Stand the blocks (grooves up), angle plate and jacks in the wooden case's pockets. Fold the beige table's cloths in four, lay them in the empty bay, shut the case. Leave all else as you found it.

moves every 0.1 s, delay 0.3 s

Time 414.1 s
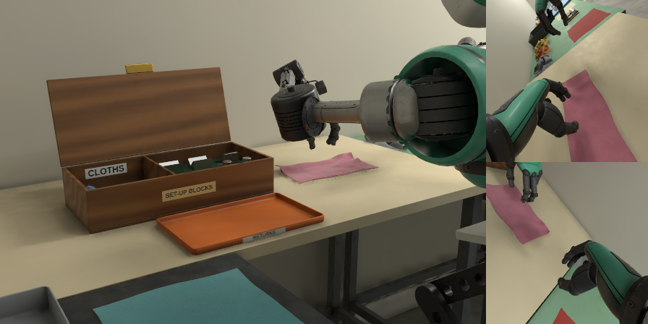C516 R626575634499600500422500562030t515525624i524570626m506569625r490540566l479539559e721545584 L555588613501600501418501443053t515487624i524419625m506419625r490460566l478461559e528549519

L506520501501504500500
L503518500
L502515500
L501510500
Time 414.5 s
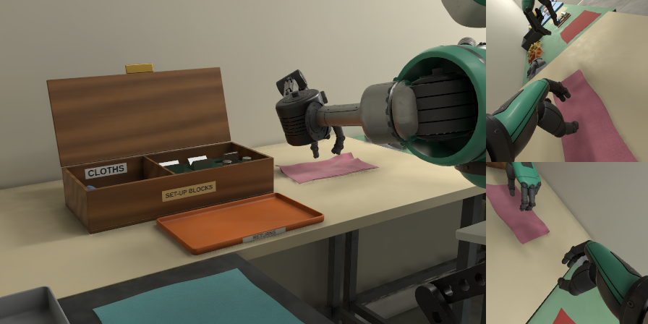C516 R626575634499600500422500562030t515525624i524570626m506569625r490540566l479539559e721545584 L559595614501600501413502450053t515487624i524419625m506419625r490460566l478461559e531552521

L501506500e500500500
L500502500e499498500
Le499498500
hold
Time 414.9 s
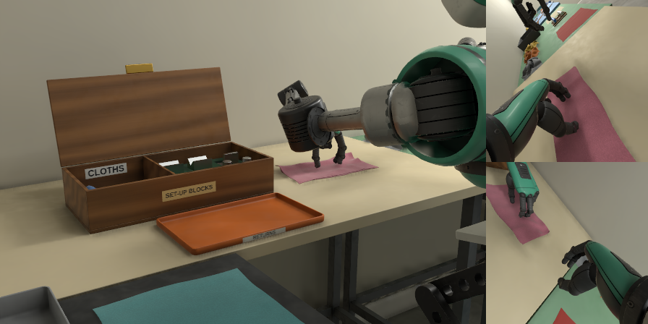C516 R626575634499600500422500562030t515525624i524570626m506569625r490540566l479539559e721545584 L560602614502600501412502452053t515487624i524419625m506419625r490460566l478461559e532555522

L500500500
hold
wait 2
L500501500
L500503500
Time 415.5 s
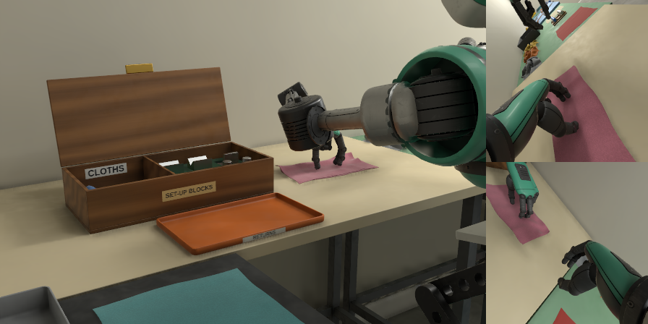C516 R626575634499600500422500562030t515525624i524570626m506569625r490540566l479539559e721545584 L560602614502600501413502452053t515487624i524419625m506419625r490460566l478461559e532555522

L500504500
L500504500
L500504500
L500505499
hold
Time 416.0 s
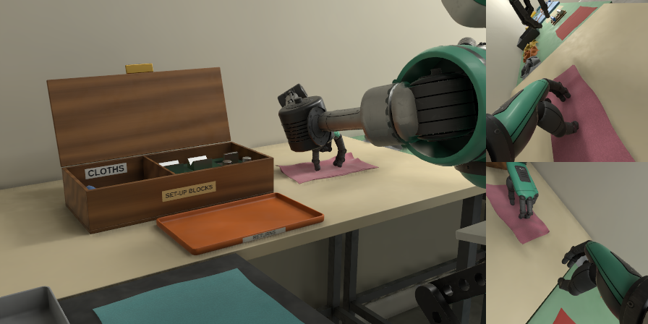C516 R626575634499600500422500562030t515525624i524570626m506569625r490540566l479539559e721545584 L560604614502600501413502452053t515488624i524419625m506419625r490460566l478461559e532555522

hold
hold
L500504500
hold
Lt501496500i500503500m500503500
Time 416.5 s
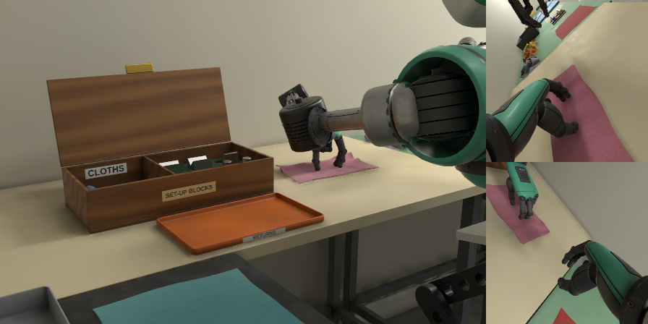C516 R626575634499600500422500562030t515525624i524570626m506569625r490540566l479539559e721545584 L560604614501600501413501452054t515488624i524419625m506419625r490460566l478461559e533555522

Lt500490500i500508500m500509500
Lt500487500i500512500m500512500
Lt500488500i500512500m500511500
Lt501490500i500505500m500505500
Lt501497500i500504500m500503500
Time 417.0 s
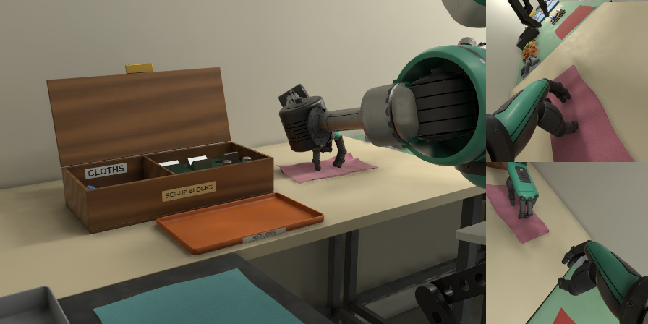C516 R626575634499600500422500562030t515525624i524570626m506569625r490540566l479539559e721545584 L560604614501600501413501452046t514485624i524424625m506424625r490460566l478461559e533555522

Lt501497500
Lt501496499i499503499m500503499
Lt502484496i499509498m500508497r500499498l501499498
Lt503474492i498513496m499513495r500500497
Lt503479493m499510496r500500497l501500497
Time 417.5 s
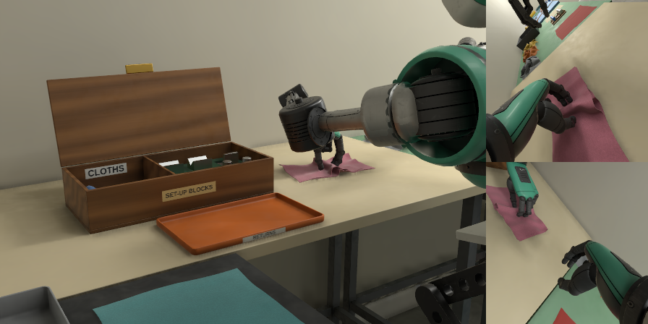C516 R626575634499600500422500562030t515525624i524570626m506569625r490540566l479539559e721545584 L560604614501600502413502452028t514476624i524433626m506433625r490460566l478461559e533555522

Lt501492498i499505499m500505499r500500497l500500498
L499502500t500498500i500501500m500503500r500500497l500500498
Lt500501501i501499501m500502501r500500497l500500498
Lt500502501i501499501m500501501r500500497l501499498
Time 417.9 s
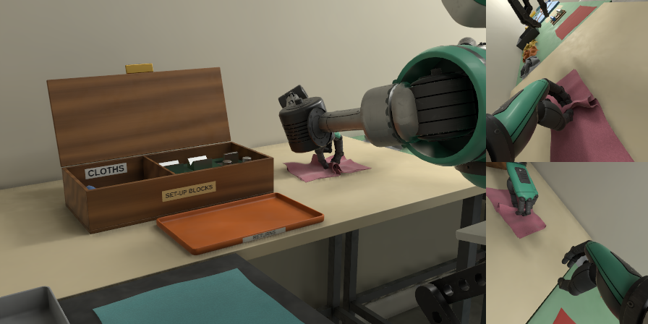C516 R626575634499600500422500562030t515525624i524570626m506569625r490540566l479539559e721545584 L560604614502600501412502452005t516461621i522443623m506440623r490460564l479460557e533556522

Lt499503501l500499498
Lt499503501i500498501r500499498
Lt499503501r500498499
Lr500499501l500500501
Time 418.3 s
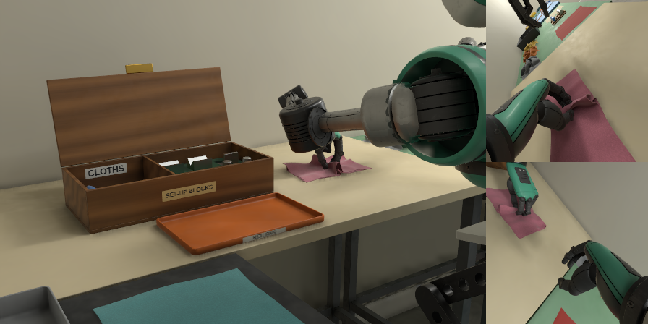C516 R626575634499600500422500562030t515525624i524570626m506569625r490540566l479539559e721545584 L560604614502600502412502452007t516463622i523442623m506440624r490460560l479460554e533556522

Lt500503501m500500501
Lt500504501i501498501r500500502l501501502
Lt500495499i500502500m500503499r500500502
Lt502484494i499508497m500509496r500500501
Lt503473488i498513495m499514493r500499498l500499499
Lt503474488i498512495l500499498
Lr500500497
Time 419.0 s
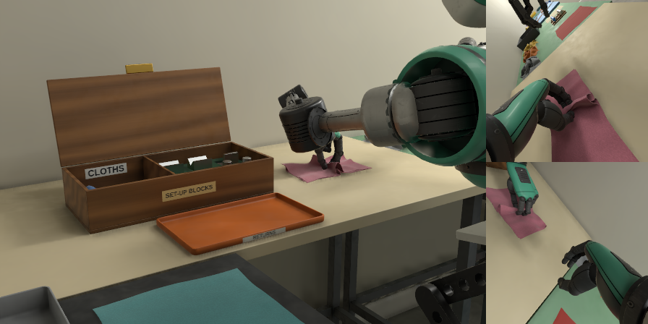C516 R626575634499600500422500562030t515525624i524570626m506569625r490540566l479539559e721545584 L560604614502600502412502452009t515465623i523442624m506441624r490459561l479460555e533556522

Lt502476489i498510496m500512495r499499497l500499498
Lt502475488i498511496l500499498
Lm500510496
Lt502475488i498513495m500511496r500499499l500500499
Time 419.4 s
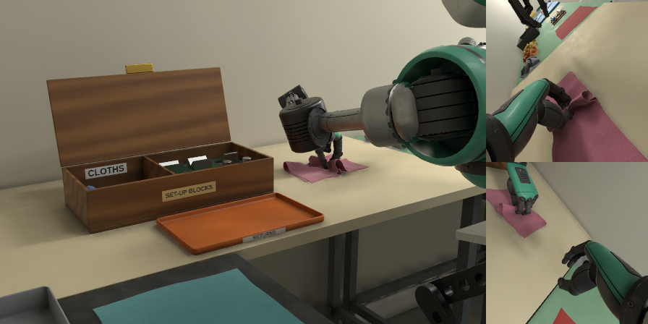C516 R626575634499600500422500562030t515525624i524570626m506569625r490540566l479539559e721545584 L560604614502600502412502452000t517461622i522446623m505446622r490458559l479459554e533556522

Lt502474488
Lm500511495
L499503499i499514494r500500499
L499502499t501473487m500511495
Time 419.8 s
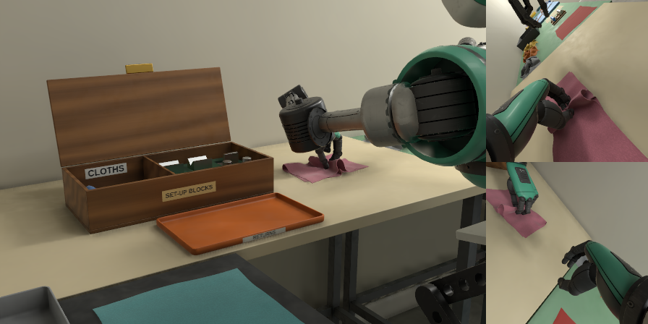C516 R626575634499600500422500562030t515525624i524570626m506569625r490540566l479539559e721545584 L560604614502600502412502452000t517461622i522446624m505447622r490457557l478458552e533556522

L499499499
L499495499m499512494
L500489500499499500500t500472486i496515494m497512494
L500481500
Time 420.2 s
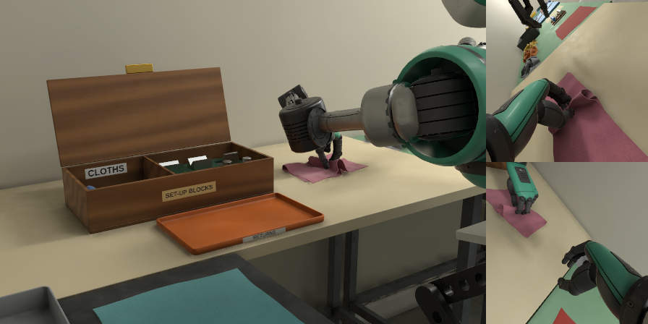C516 R626575634499600500422500562030t515525624i524570626m506569625r490540566l479539559e721545584 L560604614502600502412502452000t518461622i524446624m506447623r490457556l478459551e533556522

L501476500499499500500m499512494
L500475499t500471486m499513494
L500474499499499501500
L500475497499498501500m503509495
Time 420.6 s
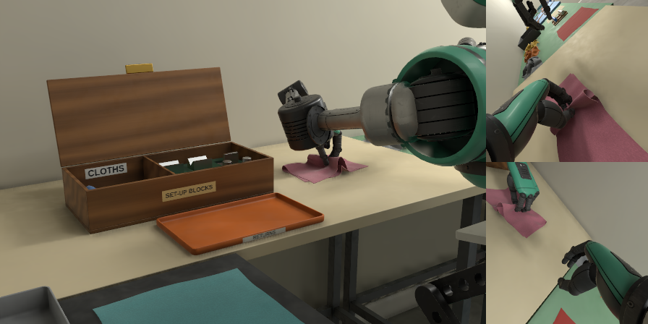C516 R626575634499600500422500562030t515525624i524570626m506569625r490540566l479539559e721545584 L560600614502600501413502451000t519461623i525446624m506448623r490457556l478459551e532554522

L500474496i495516493m502510494
L500476494500498500500
L500476493500498500500t499471486
L501477491500498500500i496518492m497511494e491489493
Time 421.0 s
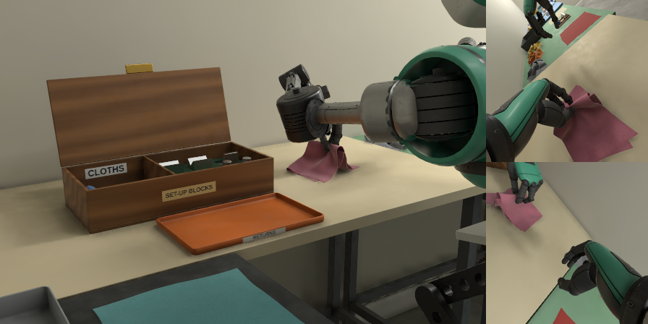C516 R626575634499600500422500562030t515525624i524570626m506569625r490540566l479539559e721545584 L560590614500600500414500449000t520460623i525446625m503451623r490457556l478459551e531550522

L501477489499498500500e490489491
L502477488499497500500m498512493e490490490
L502479487499497500500t499471485i491515493
L502477487500497500500i491515494m501508495
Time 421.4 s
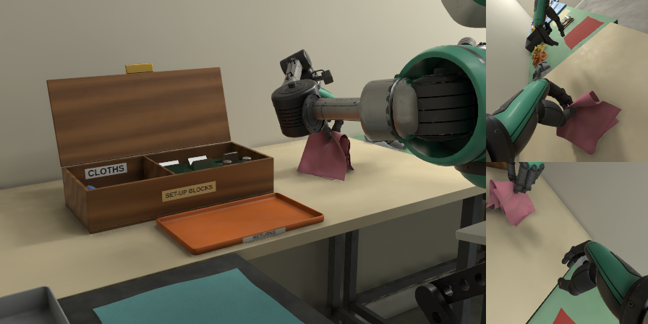C516 R626575634499600500422500562030t515525624i524570626m506569625r490540566l479539559e721545584 L560581611500600500415500447000t521460623i525445625m507450623r490457556l478459551e528546519

L501479487500497500500
L501481489500497499500i495518492m500509495
L501484491t499470485i493518492m498510494
L501488493500498500500t499470485
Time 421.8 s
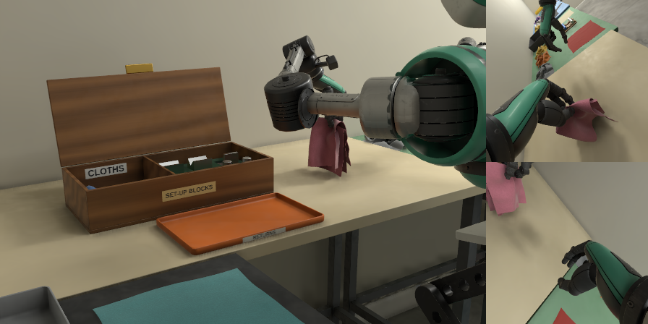C516 R626575634499600500422500562030t515525624i524570626m506569625r490540566l479539559e721545584 L560572606500600499417499444000t519459623i525445626m505453622r490457556l478459551e524543515

L501493496i490516493
L501497498m500508495
L500499499i493519492
Li500523491
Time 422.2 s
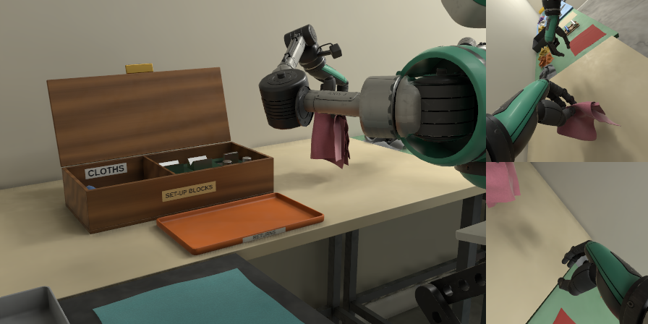C516 R626575634499600500422500562030t515525624i524570626m506569625r490540566l479539559e721545584 L561565602500600500419500441000t521458623i529447625m505455621r490457556l478459551e522541512

hold
Lm500505497
Lt497472485
Lm500502499
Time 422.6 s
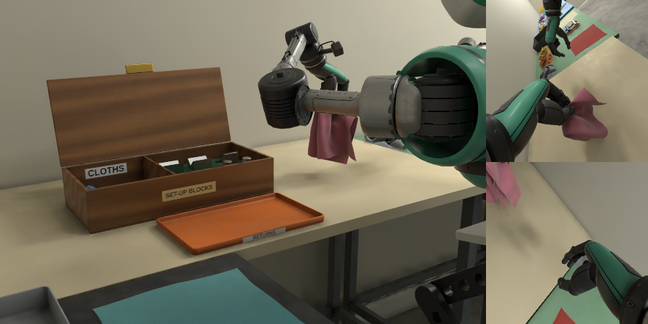C516 R626575634499600500422500562030t515525624i524570626m506569625r490540566l479539559e721545584 L561564602500600500420500440000t522456623i521442627m505458620r490457556l478459551e521541512

hold
hold
hold
hold
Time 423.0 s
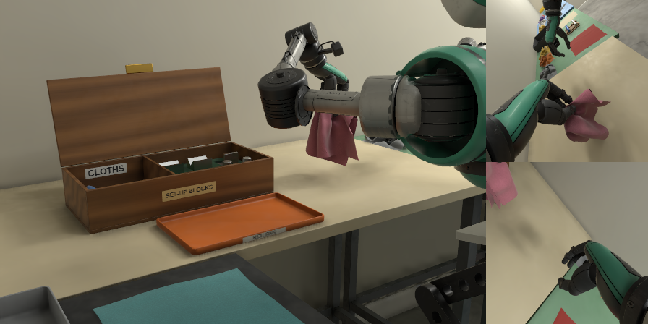C516 R626575634499600500422500562030t515525624i524570626m506569625r490540566l479539559e721545584 L561565602500600500420500440000t524456623i525442627m505461618r490457556l478459551e521541512

hold
hold
hold
hold
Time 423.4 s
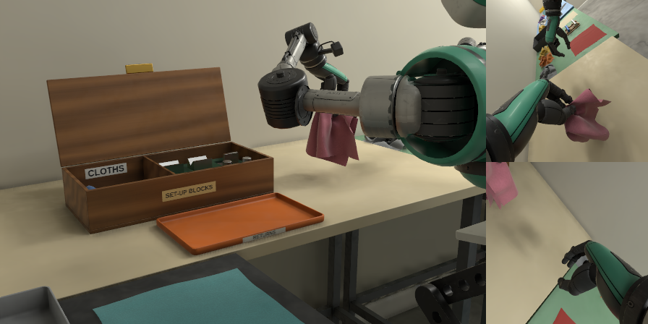C516 R626575634499600500422500562030t515525624i524570626m506569625r490540566l479539559e721545584 L561565602500600500420500440000t524456623i525442627m505461618r490457556l478459551e521541512

hold
hold
hold
hold
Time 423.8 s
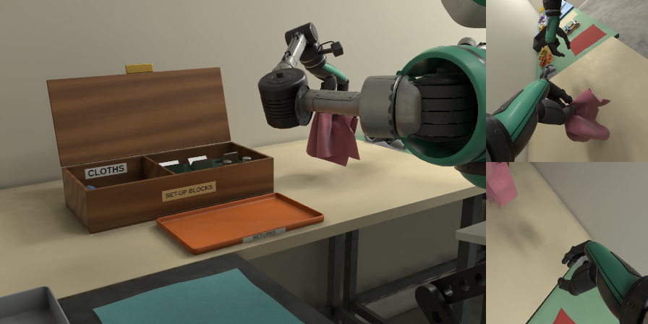C516 R626575634499600500422500562030t515525624i524570626m506569625r490540566l479539559e721545584 L561565602500600500420500440000t524456623i525442627m505461618r490457556l478459551e521541512

hold
hold
hold
hold
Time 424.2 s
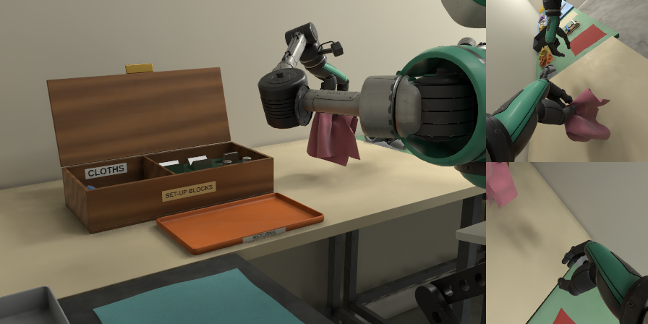C516 R626575634499600500422500562030t515525624i524570626m506569625r490540566l479539559e721545584 L561565602500600500420500440000t524456623i525442627m505461618r490457556l478459551e521541512

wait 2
L500499499500499500500
L500499498500498500500
L500500496500496500500
L500500495500495500500
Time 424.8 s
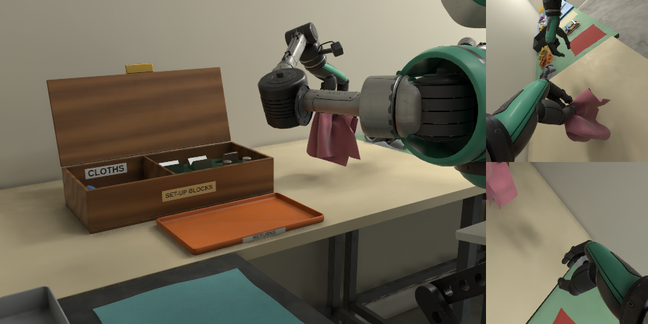C516 R626575634499600500422500562030t515525624i524570626m506569625r490540566l479539559e721545584 L561565602500600500420500440000t524456623i525442627m505461618r490457556l478459551e521541512

L499500493500493500500
L499500491500491500500
L499500490500490499500
L500500490500490499500e491497485
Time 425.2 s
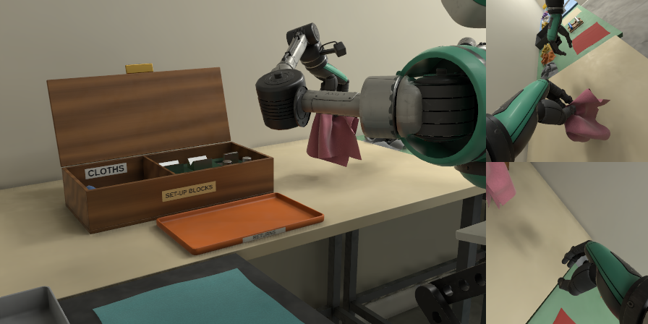C516 R626575634499600500422500562030t515525624i524570626m506569625r490540566l479539559e721545584 L561565600500600500423500436000t524456623i525442627m505461618r490457556l478459551e520541510

L499500490500490500500
L499500490499490500500
L499500490499490500500
L499500491500490500500
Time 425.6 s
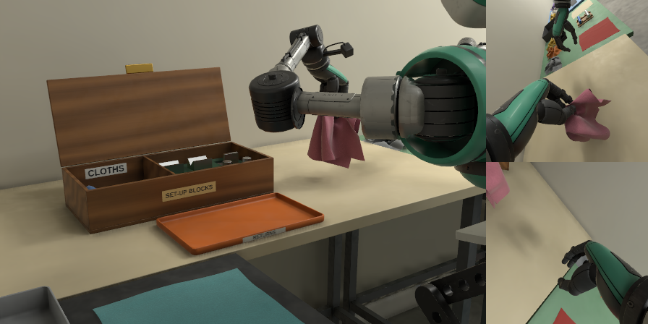C516 R626575634499600500422500562030t515525624i524570626m506569625r490540566l479539559e721545584 L560565596500600500433500426000t524456623i525442627m505461618r490457556l478459551e517541505

L499500490500490500500
L499500490500490500500
L500500490500490500500
L500500491500490500500
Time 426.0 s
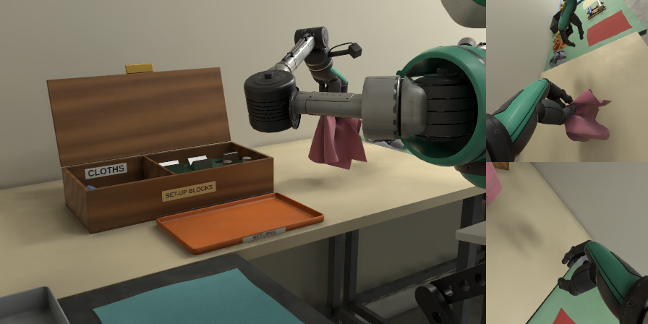C516 R626575634499600500422500562030t515525624i524570626m506569625r490540566l479539559e721545584 L560565593500600500444500417000t523456623i526442627m505461618r490457556l478459551e514540500

L500500490500491500500
L499500490500491500500
L499501490500490500500
L499501491499490500500
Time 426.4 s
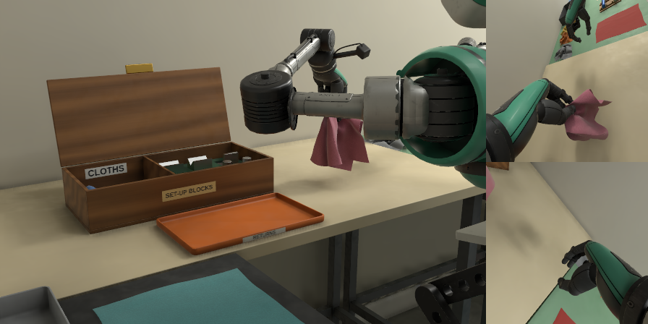C516 R626575634499600500422500562030t515525624i524570626m506569625r490540566l479539559e721545584 L560565589500600500456500410000t523456623i526442627m505461618r490457556l478459551e512539495

L499500491499490500500
L499500491500490500500
L500503491500490500500
L500506492499490500500
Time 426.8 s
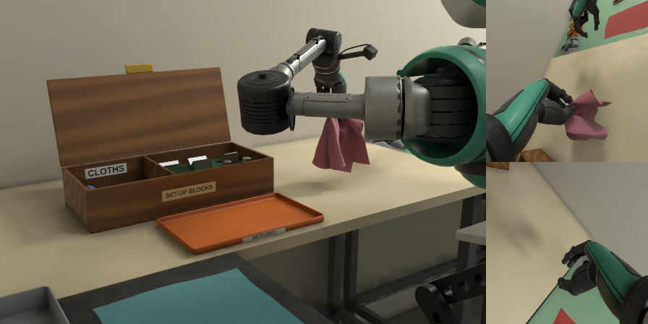C516 R626575634499600500422500562030t515525624i524570626m506569625r490540566l479539559e721545584 L559566585501600500469500405000t523456623i526442627m505461618r490457556l478459551e511539491

L499513496497491501500
L498520501497492501500e501501503
L495521509497494501500
L491517515497496500500
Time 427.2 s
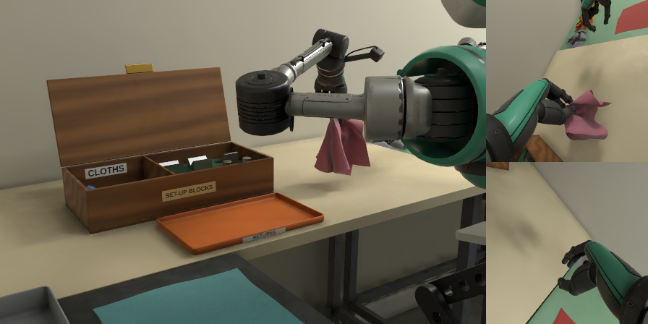C516 R626575634499600500422500562030t515525624i524570626m506569625r490540566l479539559e721545584 L559567582501600499483499402000t523456623i526442627m505461618r490457556l478459551e510539488

L487514520497497500500
L486513522497497500500
L486512523498497501500
L487513522498497501500
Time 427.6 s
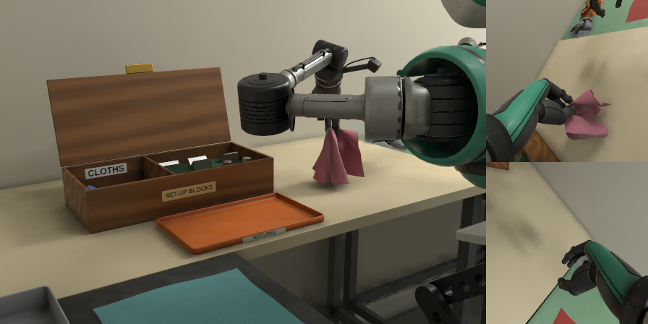C516 R626575634499600500422500562030t515525624i524570626m506569625r490540566l479539559e721545584 L556575586500600494490494401000t523456623i526442627m505461618r490457556l478459551e511540491

L488515521498498500500
L488517520498498500500
L488518519499498500500
L488519519499497501500
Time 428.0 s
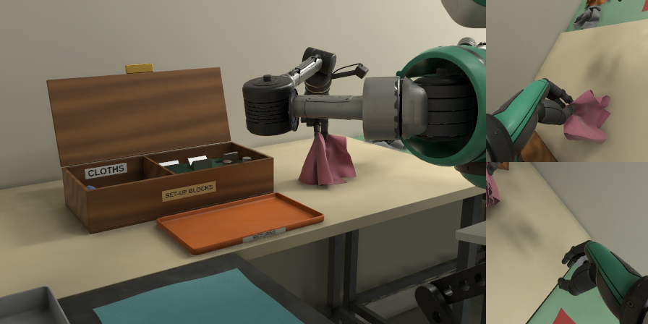C516 R626575634499600500422500562030t515525624i524570626m506569625r490540566l479539559e721545584 L551580595500600490494490401000t522456623i526442627m505461618r490457556l478459551e513541497

L488520518498497501500e508503514
L489520518
L488519518499498500500
L489520517499497500500
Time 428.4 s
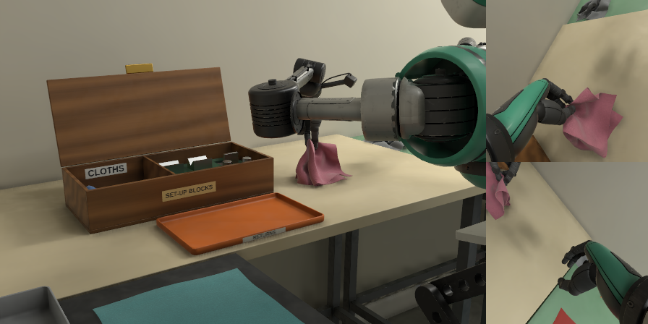C516 R626575634499600500422500562030t515525624i524570626m506569625r490540566l479539559e721545584 L546588602500599488497488401000t522456623i526442627m505461618r490457556l478459551e516544503

L491517515500497500500
L493514512501497501500
L495509507
L497505504
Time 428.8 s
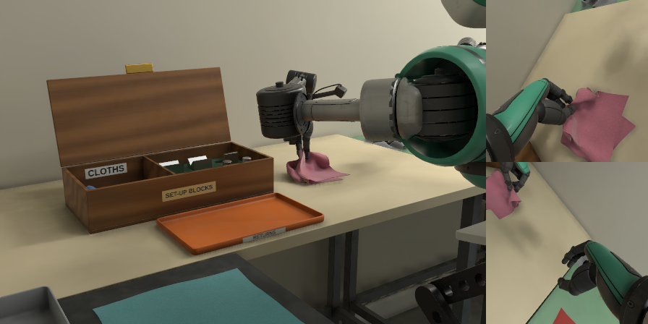C516 R626575634499600500422500562030t515525624i524570626m506569625r490540566l479539559e721545584 L542596609501599485501485401000t522456623i526442627m505461618r490457556l478459551e520546509

L498502502
hold
hold
hold
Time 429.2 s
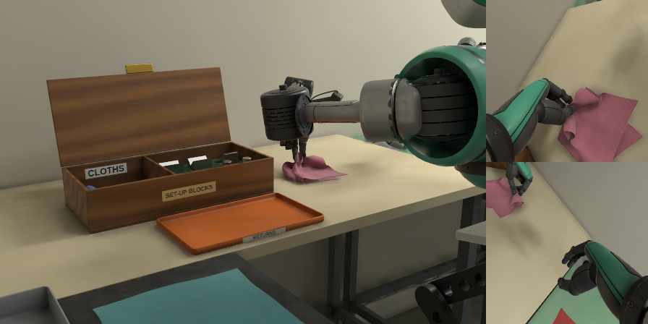C516 R626575634499600500422500562030t515525624i524570626m506569625r490540566l479539559e721545584 L540600612501599486503486401000t522456623i526442627m505461618r490457556l478459551e522548512

hold
Lt497475487i494521491m500501500
Lt495490495i496510496m501490504r500500503l501501502
Lt493509500i497493499m501479506r500504505l500501504
Lt493518501i497488499m501475505r500503509l500502505
Lt493520502i498489498m501475505
Lt496515502i498492498m501482502l500500502
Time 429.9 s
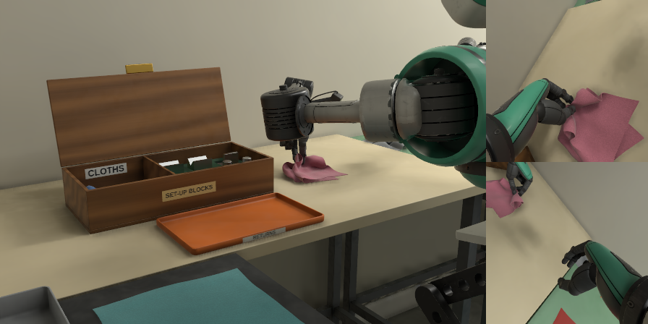C516 R626575634499600500422500562030t515525624i524570626m506569625r490540566l479539559e721545584 L540600613500599486503486401000t522456623i528443627m505459620r490457556l478459551e522548512

Lt499505501i499498499m500491501l501500502
Lt500499500r500500501
Lt501495500i500497500m500497500l501501503
Lt501490498i499500500m500502499l500500501
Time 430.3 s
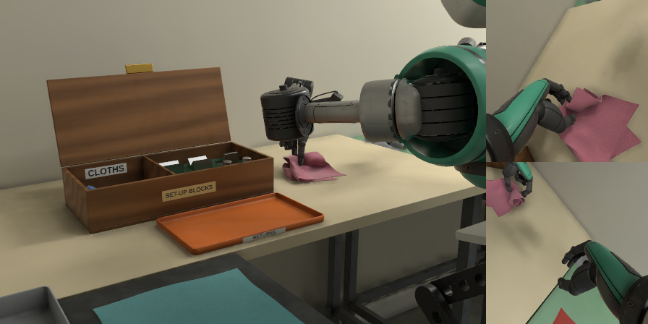C516 R626575634499600500422500562030t515525624i524570626m506569625r490540566l479539559e721545584 L540600613500599486503486401029t515474624i524431625m506431625r490460565l478461556e522548512

Lt501485496i499504499m500507498r500500497l500500499
Lt502480493i499509498m500511497l501500497
Lt502483494i500509498m500510497r500500497l501499497
Lt501492498i500505500m500505499r500500497
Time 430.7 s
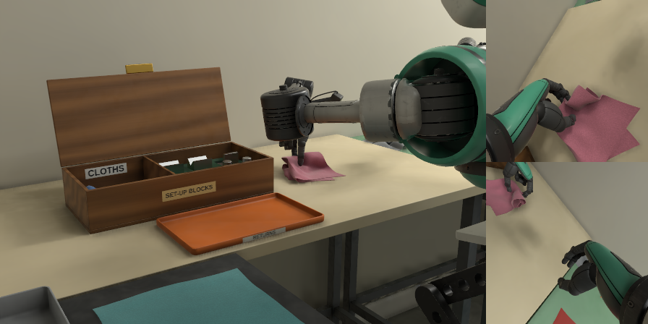C516 R626575634499600500422500562030t515525624i524570626m506569625r490540566l479539559e721545584 L540600613500599486503486401028t515471624i523428625m506427625r490460566l479461559e522548512

Lt500501502i500500501m500500501r500500497l500500498
Lt499505503i500499501r500500497l500500498
L500500500500499499500t499507503m500498501r500500497l500500498
Lm500499501r500499498l500499498
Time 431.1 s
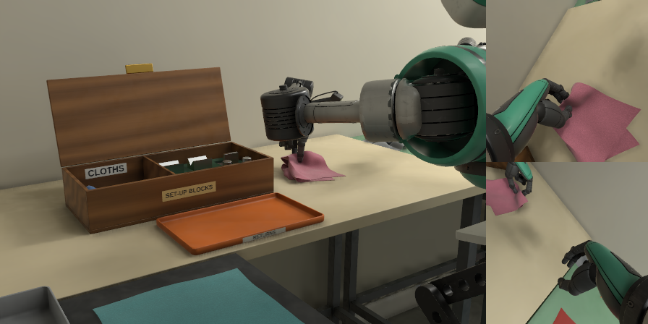C516 R626575634499600500422500562030t515525624i524570626m506569625r490540566l479539559e721545584 L540600613500599486503486401001t517453619i523437623m506437622r490460562l479460556e522548512

L500500500500497500500t499505502i501498501m500499501
L500500500500495500500t499514502i501497501m500497501r500500505l500501504
L500500500501493500500m500497501r500500505
L500500500501494500500
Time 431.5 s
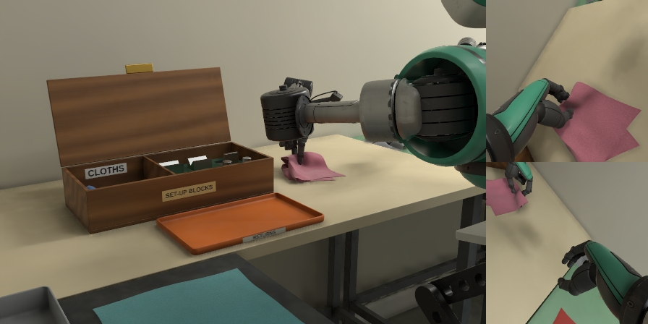C516 R626575634499600500422500562030t515525624i524570626m506569625r490540566l479539559e721545584 L540600613501599486503486401009t516460622i523436624m506436624r490460559l479460553e522548512

Lr500500502l500500502
Lr500500502
Lr500500502l501500502
hold
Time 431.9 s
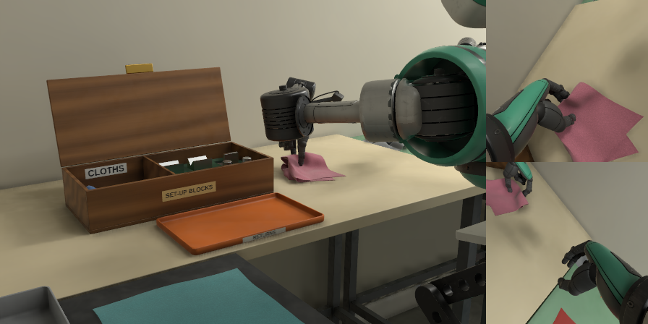C516 R626575634499600500422500562030t515525624i524570626m506569625r490540566l479539559e721545584 L540600613502599487511487401024t515472624i524433625m506433625r490460563l478461557e522548512

L500500500500499500500
L500500499499498500500
L500501499499496500500
L500501499498494500500
L500501499498493500500
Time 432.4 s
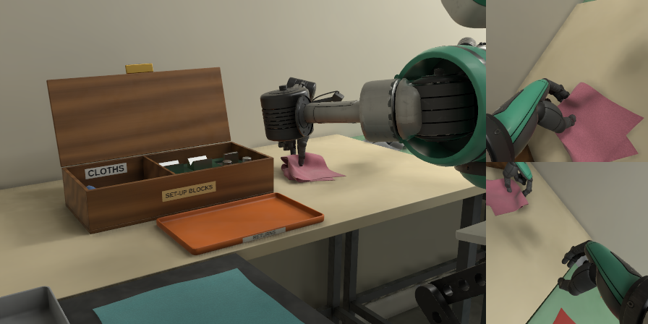C516 R626575634499600500422500562030t515525624i524570626m506569625r490540566l479539559e721545584 L540600613502599487512487402026t515473624i524433625m506433625r490460566l479461559e522548512

L500501499498493499500
L500501499498492499500
L500502498497492500500
L500501498497492500500
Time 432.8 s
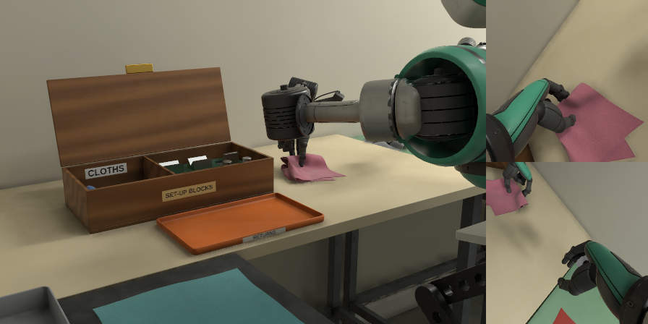C516 R626575634499600500422500562030t515525624i524570626m506569625r490540566l479539559e721545584 L540600612503599485519485403026t515473624i524433625m506433625r490460566l479461559e522548513

L500501499498493500500
L501501499499494500500
L501501499499496500500
L500500499499498500500
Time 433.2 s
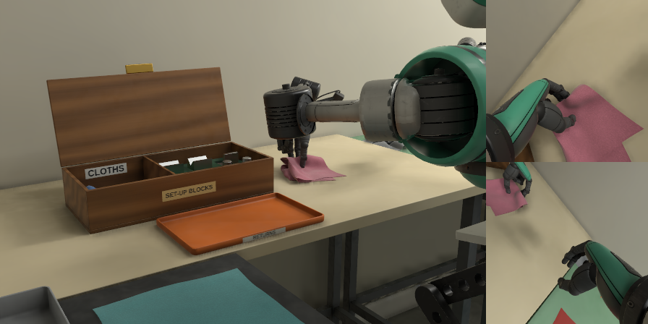C516 R626575634499600500422500562030t515525624i524570626m506569625r490540566l479539559e721545584 L540601612506598482530481406026t515473624i524433625m506433625r490460566l479461559e523548514

L500500500499499500500
hold
hold
hold
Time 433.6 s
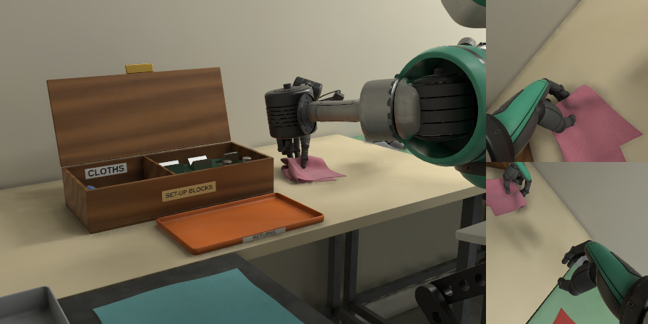C516 R626575634499600500422500562030t515525624i524570626m506569625r490540566l479539559e721545584 L540602611507598481535480409026t515473624i524433625m506433625r490460566l479461559e524548515

Lt500497500i500503500m500503500
Lt500496500i500505500m500505500
Lt500496500i500505500
Lt500496500i500505500m500505500
Lt500497500i500505500m500505500
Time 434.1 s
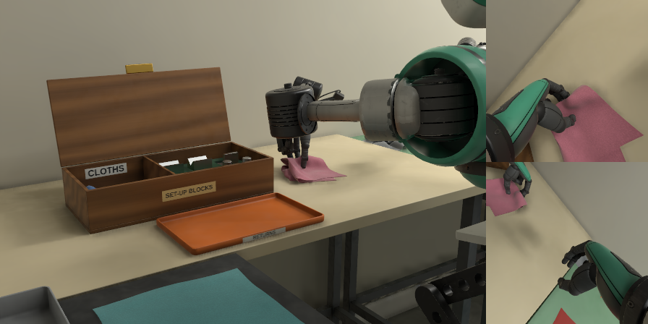C516 R626575634499600500422500562030t515525624i524570626m506569625r490540566l479539559e721545584 L540602612507598481536479409023t515472624i524434625m506434625r490460566l479461559e524548515

Lt500497500i500505500m500505500
Lt500497500i500505500m500505500
Lt500496500i500506500m500505500
Lt500496500i500506500m500505500
